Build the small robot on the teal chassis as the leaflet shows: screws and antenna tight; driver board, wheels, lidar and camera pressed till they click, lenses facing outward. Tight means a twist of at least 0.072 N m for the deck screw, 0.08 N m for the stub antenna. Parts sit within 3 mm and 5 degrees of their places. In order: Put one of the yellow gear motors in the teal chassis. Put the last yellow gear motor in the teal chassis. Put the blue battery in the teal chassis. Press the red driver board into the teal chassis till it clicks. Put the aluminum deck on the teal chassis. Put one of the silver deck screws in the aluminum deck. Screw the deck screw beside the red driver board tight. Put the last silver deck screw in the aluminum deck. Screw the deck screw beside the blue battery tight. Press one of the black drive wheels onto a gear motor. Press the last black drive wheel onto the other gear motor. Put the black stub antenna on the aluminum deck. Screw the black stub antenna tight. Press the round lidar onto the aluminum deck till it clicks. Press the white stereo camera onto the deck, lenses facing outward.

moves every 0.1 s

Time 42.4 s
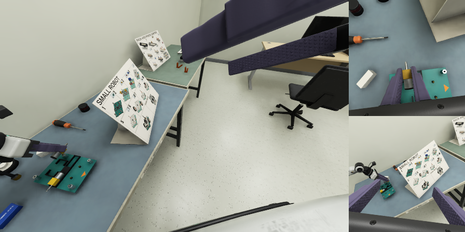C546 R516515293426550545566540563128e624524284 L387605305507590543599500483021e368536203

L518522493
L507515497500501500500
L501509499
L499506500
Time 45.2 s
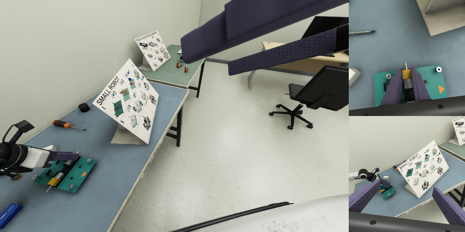C546 R516515293426550545566540564128e624524284 L394617303507590543598500483021e368536205

L500502500500500499500
L500502500
L500502500
L500503501
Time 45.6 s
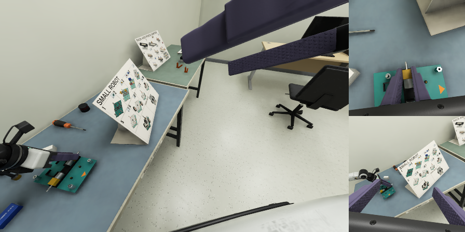C546 R516515293426550545566540564128e624524284 L394618303508590543598499483021e368537205

L500503501
L500503500
hold
hold
L500502500500500500531
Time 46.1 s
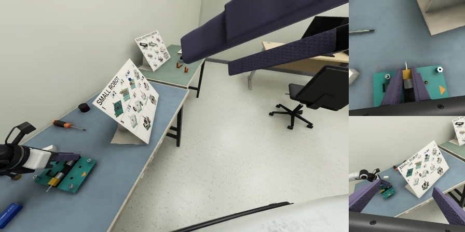C546 R516515293426550545566540564128e624524284 L394619303508590543598500482021e368537205

hold
hold
hold
hold
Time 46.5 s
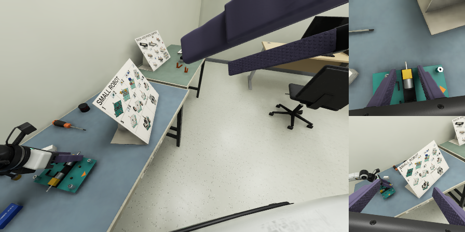C546 R516515293426550545566540563128e624524284 L394619303508590543598499482052e368537205

hold
L500495500
L499486499
L495478494
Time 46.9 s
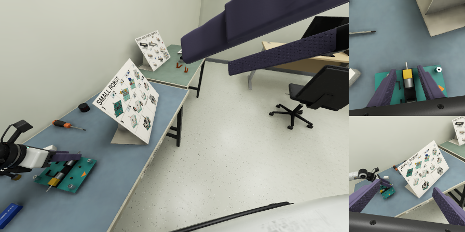C546 R516515293426550545566540563128e624524283 L394615303508590543598499482052e368536204

L487472484
L478473473500501500500
L471481463
L468493457499502500500
